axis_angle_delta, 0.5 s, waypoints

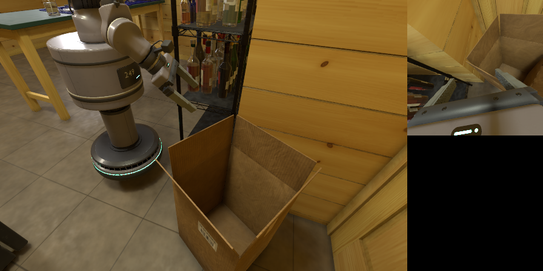R 525 -143 772, 58 38 -72, 31 -92 -23, 110. Camera 752 -672 1082, -25 72 -65, 94 35 3

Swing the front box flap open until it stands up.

done
